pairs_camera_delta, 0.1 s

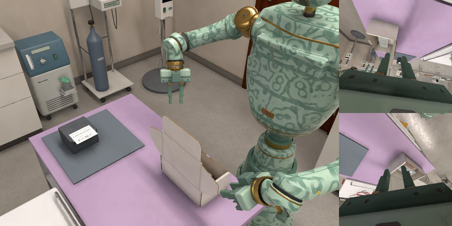R 24 -49 1193, 3 97 25, 100 -4 5, 30. L 169 216 863, -45 20 87, -77 40 -49, 30. Base. Camera 911, -1 -78 -62

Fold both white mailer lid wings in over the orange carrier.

R: position x=-42 y=-13 z=-11 rotation rx=-3.5 ry=+0.2 rz=-1.8 | L: position x=+0 y=+0 z=+0
